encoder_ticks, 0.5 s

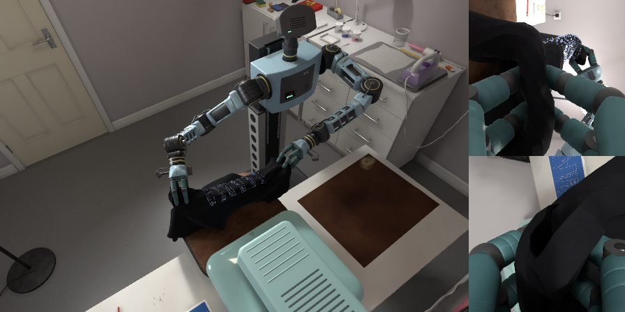R joints 144 139 -102 102 -109 63 -19, 321 -719 1053, 79 -35 -50, -46 20 -86, 1, tips 18 -5 132, 19 12 132, -19 10 132, -19 -6 132. L joints 83 4 -103 93 -31 -5 -66, 376 -289 1027, 5 -98 -19, 1 -19 98, 1, tips 18 0 128, 19 -16 129, -19 -18 130, -19 0 128. Torso joints 695. Camera 995 -825 1991, -59 31 -74, 53 85 -7
3689,3630,883,3205,810,2770,1835,1,18,-5,132,19,12,132,-19,10,132,-19,-6,132,2993,2088,874,3111,1697,1990,1297,1,18,0,128,19,-16,129,-19,-18,130,-19,0,128,695

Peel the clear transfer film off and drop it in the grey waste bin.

3614,3710,879,3226,849,2686,1803,0,18,21,115,19,-25,108,-19,-27,107,-19,29,106,2922,2084,848,3134,1658,1939,1265,0,18,-15,118,19,12,114,-19,12,114,-19,-25,110,695
